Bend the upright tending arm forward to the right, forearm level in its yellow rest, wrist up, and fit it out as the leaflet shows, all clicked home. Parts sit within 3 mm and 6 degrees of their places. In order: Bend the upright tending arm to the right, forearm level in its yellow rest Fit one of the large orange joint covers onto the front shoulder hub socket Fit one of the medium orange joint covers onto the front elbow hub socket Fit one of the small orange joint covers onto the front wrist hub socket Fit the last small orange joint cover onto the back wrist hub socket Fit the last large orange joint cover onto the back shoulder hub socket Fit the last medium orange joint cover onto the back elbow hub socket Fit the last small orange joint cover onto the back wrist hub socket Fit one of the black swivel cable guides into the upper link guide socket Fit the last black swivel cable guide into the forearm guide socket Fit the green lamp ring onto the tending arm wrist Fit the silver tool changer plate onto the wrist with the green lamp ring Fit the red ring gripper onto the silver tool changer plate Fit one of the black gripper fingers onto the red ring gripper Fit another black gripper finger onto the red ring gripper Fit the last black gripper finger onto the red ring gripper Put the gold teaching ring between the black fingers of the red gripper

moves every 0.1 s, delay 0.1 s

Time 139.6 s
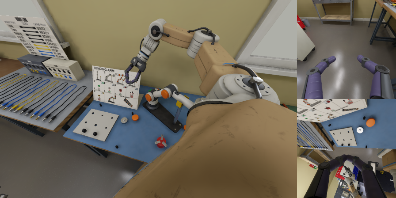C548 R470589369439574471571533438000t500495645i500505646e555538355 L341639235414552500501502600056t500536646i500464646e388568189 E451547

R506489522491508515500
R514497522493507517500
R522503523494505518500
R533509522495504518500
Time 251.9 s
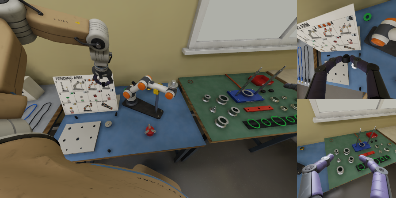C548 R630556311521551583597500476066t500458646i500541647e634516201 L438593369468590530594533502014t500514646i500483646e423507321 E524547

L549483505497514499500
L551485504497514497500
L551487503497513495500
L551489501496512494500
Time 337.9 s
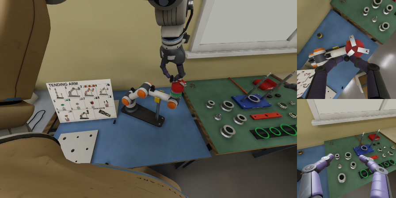C548 R630556311521551583597500476066t500458646i500541647e634516201 L526564338519595523573502431019t500518646i500482646e458491307 E524547

Lt500508500
Lt500502500
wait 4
L498495499
L497490498
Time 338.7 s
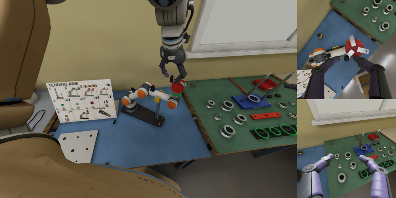C548 R630556311521551583597500476066t500458646i500541647e634516201 L526564338519595523573502431034t500526646i500475647e458490306 E524547

L497488498
L497489498
L495491495
L492493492500499500500
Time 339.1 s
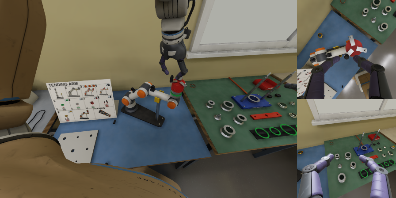C548 R630556311521551583597500476066t500458646i500541647e634516201 L525559338520595523573502431034t500526646i500475647e457488305 E524547

L486497490499498499500
L481503488499497499500
L476509489499494500500
L471515490498492501500
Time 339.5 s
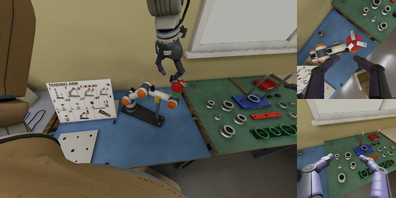C548 R630556311521551583597500476066t500458646i500541647e634516201 L519560333520595523575501434034t500526646i500475647e450487306 E524547

L464522491497490501500
L460528492497488501500
L458531492497488502500
L458533492498488502500
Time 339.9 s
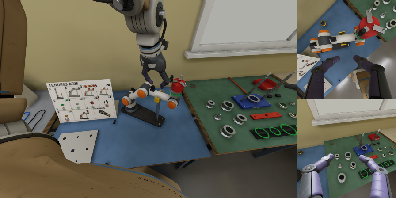C548 R631556311520551583597500476066t500458646i500541647e634516201 L504571330515596523585499447034t500526646i500475647e439492312 E524547

L460534495498489501500
L462536497498490501500
L462538500498491501500
L464539502498492501500
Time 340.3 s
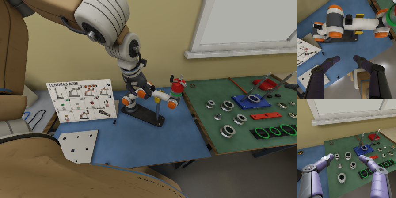C548 R631556311521551583597500476066t500458646i500541647e634516200 L488586328510597522592499461034t500526646i500475647e429500318 E524547

L465540503498493501500
L465540505499493501500
L466540506499493500500
L467541507499493500500e479531508
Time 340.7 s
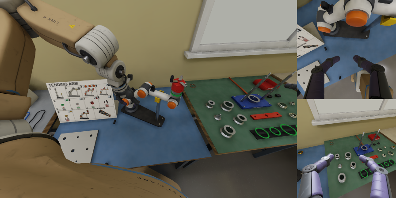C548 R631556311521551583597500476066t500458646i500541647e634516200 L473604330507598520596499471034t500526646i500475647e420512323 E524547

L467542508499494501500e478534506
L468542509500495501500e475539504
L469542509500495500500e473544500
L470541510500495500500e474539496
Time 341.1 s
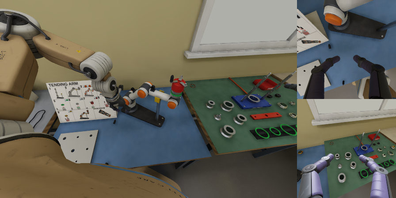C548 R631556311521551583597500476066t500458646i500541647e634516200 L459623334504598519598500480034t500526646i500475647e409529325 E524547

L470541510500495500500e475537493
L471541511500495500500e478533491
L471541512500495500500
L472541512500495500500
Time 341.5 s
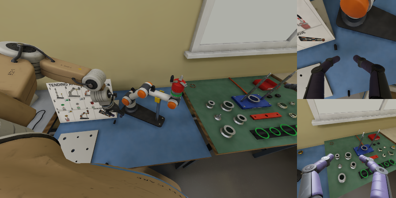C548 R631556311521551583597500476066t500458646i500541647e634516200 L447641339502598518599500488034t500526646i500475647e400543321 E524547

L475537511500496499500e490522492
L479530510500497499500e493520493
L487517506
L497505502
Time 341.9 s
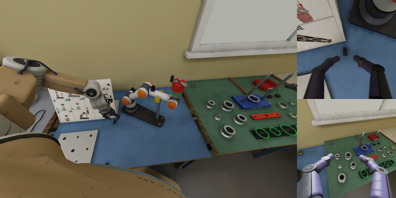C548 R631556311521551583597500476066t500458646i500541647e634516200 L436657343500599517600501494034t500526646i500475647e397550318 E524547

hold
hold
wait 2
L501498499
L502498499
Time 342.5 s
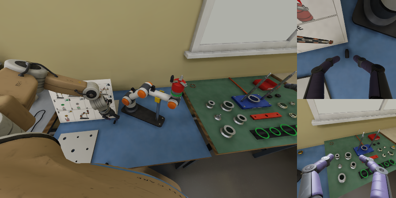C548 R631556311521551583597500476066t500458646i500541647e634516200 L436657344501598517600500494034t500526646i500475647e397551318 E524547

hold
hold
hold
L500507500i500501500
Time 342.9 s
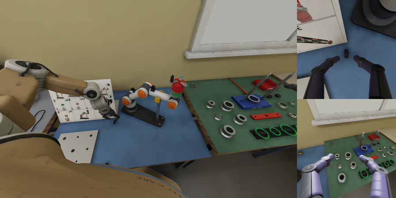C548 R631556311521551583597500476066t500458646i500541647e634516200 L437657344501598517600500493034t500526646i500475647e397551319 E524547

L500516502t500496499i500507498
L500518502t500497500i500503500
L500517501t500495499i500507498
L499513500t500499501i500499501
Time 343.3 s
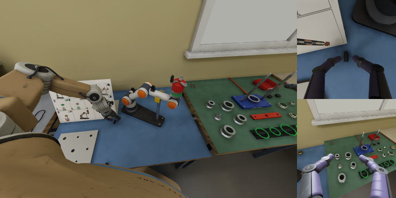C548 R631556311521551583597500476066t500458646i500541647e634516200 L437665345501599517600500493026t500523645i500479646e401555320 E524547

L499509499t500497499i500506498
Lt500501501i500497501
hold
hold
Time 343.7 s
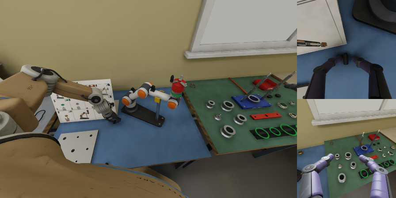C548 R631556311521551583597500476066t500458646i500541647e634516201 L437667345501598517600500493024t500521645i500480646e401556320 E524547

L498501500t500497501i500503501
L498502500501500500500
Lt500496501
Lt500495500i500505500
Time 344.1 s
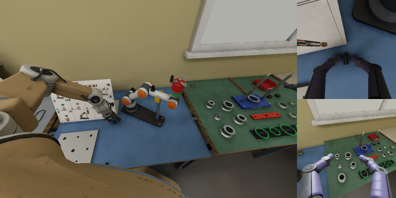C548 R631556311521551583597500476066t500458646i500541647e634516201 L437667345502598518600499493023t500520647i500480647e401556320 E524547

Lt500494500i500506500
Lt500493500i500506500
Li500505500
Lt500493499i500506500
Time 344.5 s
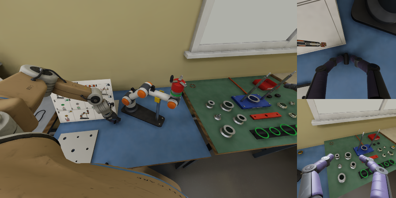C548 R631556311521551583597500476066t500458646i500541647e634516201 L438667345503598518600499493014t500517647i500486647e400556320 E524547

Lt500492499i500506500
L495502500i500506500
L495499500t500495498i500504498
L496494500t500492496i500508495
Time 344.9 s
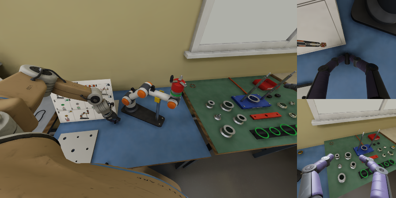C548 R631556311521551583597500476066t500458646i500541647e634516201 L437666345502598518600499493009t500515648i500489648e400556320 E524547

L498490499t500490495i500514493
L500487499
L500484500t500494498i500510496
L501481501501500500500t500496499i500507498
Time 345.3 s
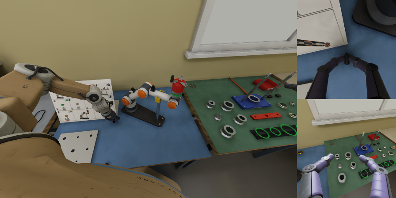C548 R631556311521551583597500476066t500458646i500541647e634516200 L437662345501598518600500493008t500513646i500489647e399553319 E524547

L502477503503500500500
L503474505504500500500
L506467509506500500500i500507497
L507462512508501500500t500495497i500508496
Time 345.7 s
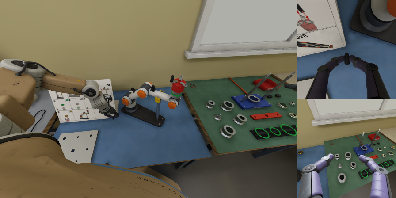C548 R631556311521551583597500476066t500458646i500541647e634516200 L438650348502597524600500493009t500514647i500488647e396548318 E524547

L509457516510501499500t500494497i500510496
L510455519511501499500t500493497i500511496
L511454521513501499500t500492497i500512495e499483501
L511455522514502499500t500491497i500513495e501484499
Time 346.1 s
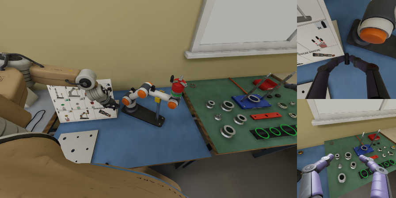C548 R631556311521551583597500476066t500458646i500541647e634516200 L443632356504592540600499491008t500514646i500489647e393542316 E524547

L511455524515502499500i500513494e501485501
L512456524515501498500e502487500
L513457524515501498500e503492503
L513458525515502499500t500492497i500511495e504492501
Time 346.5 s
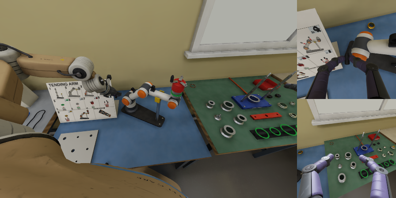C548 R631556311521551583597500476066t500458646i500541647e634516200 L448613368508581559599499489008t500514646i500489646e393536316 E524547

L512459525516502499500t500493497i500510496e504492502
L512457526517501498500t500494498i500509497e504492502
L512459525516501498500t500495498i500507497e504494502
L513460525516502498500t500496498i500506497e503494501
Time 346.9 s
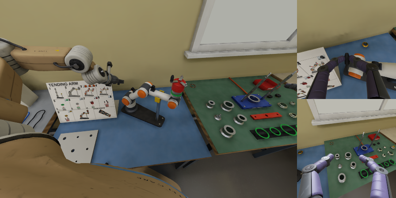C548 R631556311521551583597500476066t500458646i500541647e634516200 L453595379511565575599500486008t500514646i500489647e394533317 E524547

L511466522514502499500t500495498i500507497
L508473516511501499500t500494498i500509497
L505484509507500499500t500495498i500507497
L501494502t500496499
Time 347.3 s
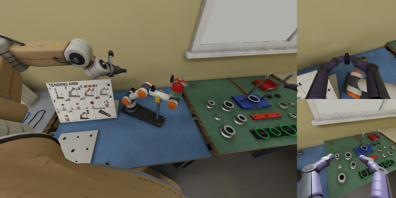C548 R631556311521551583597500476066t500458646i500541647e634516200 L457584387513552585599501485009t500514646i500489647e395532317 E524547

hold
hold
Lt500495498i500506498
hold
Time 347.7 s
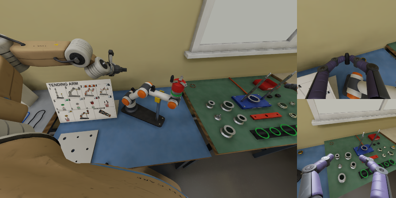C548 R631556311521551583597500476066t500458646i500541647e634516200 L457583388513551585599500485009t500515647i500489646e395532317 E524547

L498499498
hold
hold
hold
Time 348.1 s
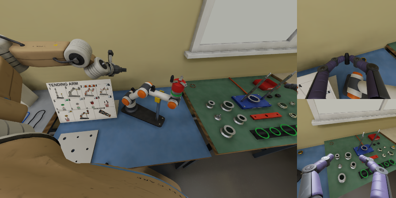C548 R631556311521551583597500476066t500458646i500541647e634516200 L457584387513551585599500485009t500514646i500489647e395532317 E524547

B500497502
B498490507
B496480512
B495469518
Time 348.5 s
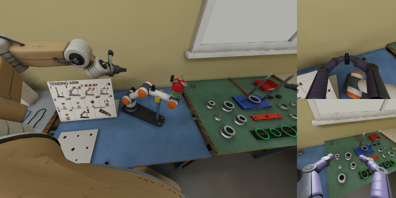C549 R631556311521551583597500476066t500458646i500541647e636516199 L457584387513552585599500485009t500514646i500489647e396532316 E524547

B494459523
B493451528
B493445531
B492440535
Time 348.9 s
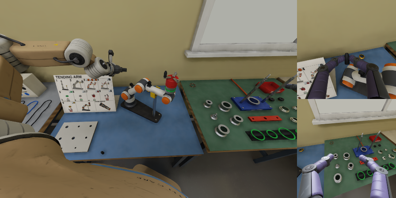C548 R631556311521551583597500476066t500458646i500541647e635516200 L457584387513551585599500485009t500514646i500489647e396532317 E524547

B492439535
B492439534
B492442533
B492447531
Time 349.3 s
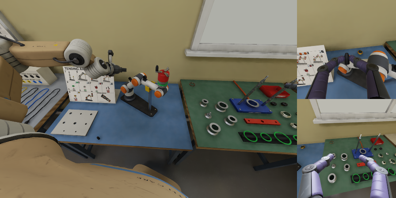C548 R631556311521551583597500476066t500458646i500541647e634516201 L457583387513551585599501485009t500514646i500489647e394532317 E524547

B493454526
B495462521
B496473515
B497484509
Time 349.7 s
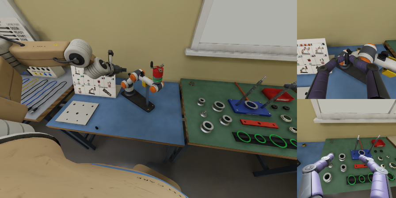C548 R630556312520551583597500476066t500458646i500541647e633516202 L456583388512551585599501485009t500514646i500489647e393532317 E524547

hold
hold
hold
hold
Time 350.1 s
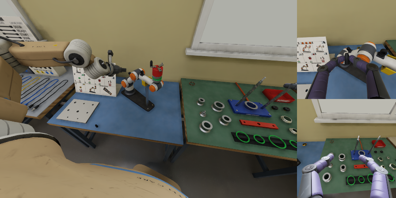C548 R631556311521551583597500476066t500458646i500541647e635516200 L457584387513552585599500485009t500514646i500489647e395532317 E524547

hold
hold
hold
hold
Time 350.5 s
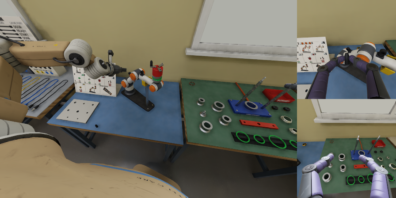C548 R631556311521551583597500476066t500458646i500541647e634516200 L457584387513551585599501485009t500514646i500489647e395532317 E524547

L499487495
L500474492
L505462491501500500500i500508497
L510455493503500500500t500494498i500509496
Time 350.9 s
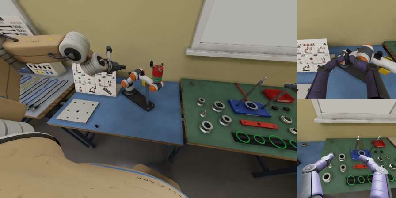C548 R631556311521551583597500476066t500458646i500541647e634516200 L458575385513551585599500485009t500514646i500489647e396527317 E524547

L519454498505501501500i500511496e523466505
L527459505506501501500t500493497i500512495e530461505
L534466509508502501500i500510496e534470507
L540472511511503501500t500496498i500506497e536482510
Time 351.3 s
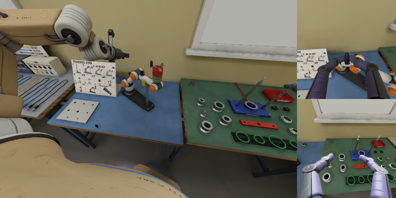C548 R631556311521551583597500476066t500458646i500541647e634516201 L468558387515543589598503482008t500514646i500489646e406514319 E524547

L543479510513504500500t500495498i500507497e536493512
L545486506514505498500e534500512
L544492499515507497500t500494498i500508497
L542496490516508496500t500493498i500510496
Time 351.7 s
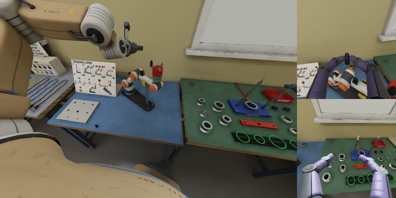C548 R631556311521551583597500476066t500458646i500541647e634516200 L488551390522525594597506476009t500514646i500489646e421512323 E524547

L536498481516509495500t500492497i500511495
L532500472515510494500i500512495
L528502463514510493500t500491496i500514494
L525504458512510492500
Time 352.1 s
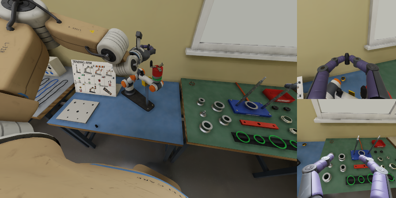C548 R631556311521551583597500476066t500458646i500541647e634516200 L503550380535502593593504465008t500514646i500489646e428518327 E524547

L524508456511510492500t500491497
L523512457510509493500
L519515464507507494500
L515514473505505495500
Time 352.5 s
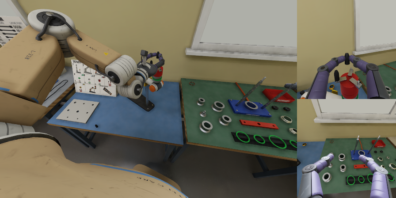C548 R631556311521551583597500476066t500458646i500541647e634516200 L513555364546486588589501454008t500514646i500490646e439525330 E524547

L508508484
Lt500494497i500509496
L498500499501501500500t500496499i500506498
hold
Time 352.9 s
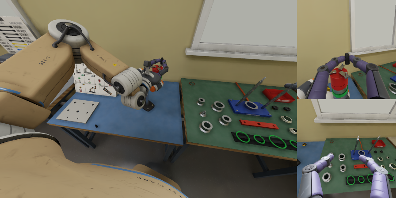C548 R631556311521551583597500476066t500458646i500541647e634516200 L515558360548483586587500451008t500514646i500489646e443527330 E524547

L499498499500500500500
Lt500495498
hold
L498500499
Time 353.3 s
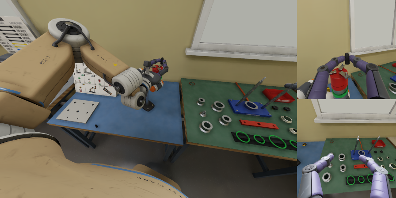C548 R631556311521551583597500476066t500458646i500541647e634516200 L515558360548483586587500451009t500514647i500489646e443527330 E524547

L496506498
L494511497
L495511498
L497508499
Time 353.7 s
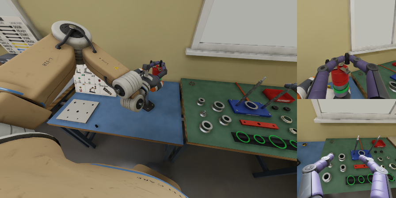C548 R631556311521551583597500476066t500458646i500541647e634516200 L514562360548483586587500451009t500514647i500489646e444529330 E524547

L497506499
L498506499
hold
hold
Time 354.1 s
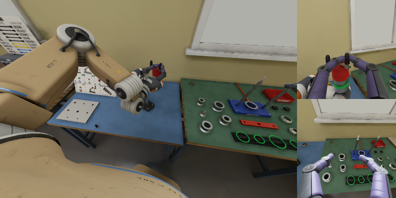C548 R631556311521551583597500476066t500458646i500541647e634516200 L514564360548483586587500451009t500514647i500489646e445531330 E524547

hold
L498499499
Lt500494498i500509497
L498502499t500493497i500511495
L499504499
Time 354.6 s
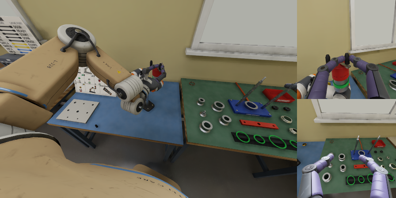C548 R631556311521551583597500476066t500458646i500541647e634516200 L514564360548483586587500451008t500514647i500489647e446531330 E524547

L499504499t500492497
L498504499
Li500512495
L498502499499500500500t500490496i500514494
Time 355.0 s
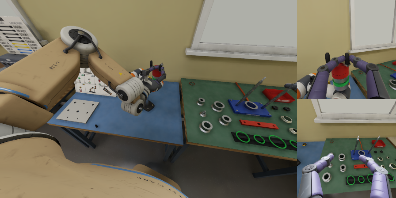C548 R631556311521551583597500476066t500458646i500541647e634516201 L514566360548482586587500451008t500514646i500490646e447532330 E524547

Lt500488495i500516492
Lt500487494i500518491
L498501499t500485493i500521489
L498499499t500484493i500522489
L498497499
L498497499
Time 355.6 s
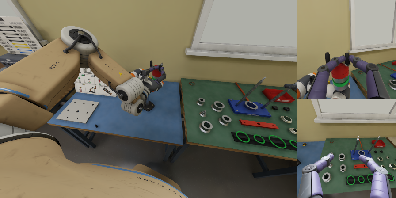C548 R631556311521551583597500476066t500458646i500541647e634516201 L514566360548483586587500451006t500514646i500490646e446532330 E524547

Lt500487494i500518491
Lt500491497i500512495
Lt500490496i500514494
Lt500491497i500512495
Lt500497499i500504499
Lt500501500i500499500
Lt500503500i500497500
Lt500505499i500495499
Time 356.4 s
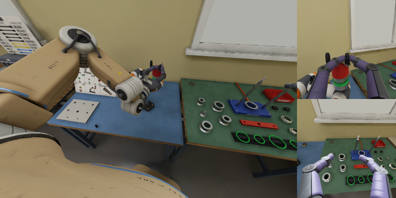C548 R631556311521551583597500476066t500458646i500541647e634516200 L514566360548483586587500451010t500515647i500489647e446532330 E524547

Lt500513499i500485500
Lt500510499
Lt500506500i500490501
hold
